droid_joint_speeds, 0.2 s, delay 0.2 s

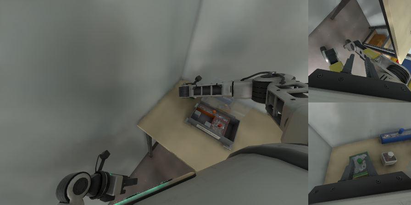R joints 60 51 -96 86 15 -79 -62, 519 -431 855, 46 -68 -57, -83 -56 0, 32. L joints -34 4 -12 132 31 -95 172, 163 60 816, -9 -56 -82, -37 -75 55, 32. Torso joints 472. Base. Head -18 50. Camera 113 -24 1340, 61 -20 -77, -31 -95 0

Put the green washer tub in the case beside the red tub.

[0.00, 0.00, 0.00, -0.01, 0.00, 0.02, 0.00, 0.71, 0.00, 0.00, 0.00, 0.00, 0.00, 0.00, 0.00, 0.71, 0.000, 0.000, 0.000, 0.00, 0.00, 0.00]
